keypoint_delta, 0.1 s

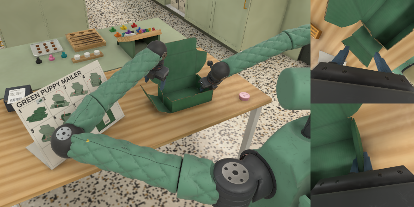R 263 883 1233, -23 84 49, 90 0 43, 9. L 0 753 1093, -4 96 27, 84 18 -51, 75. Base. Camera 910, 0 62 78, 100 0 0

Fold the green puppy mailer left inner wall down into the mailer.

R501508498502496508493496504 L446500478529486516516516473 B500500500
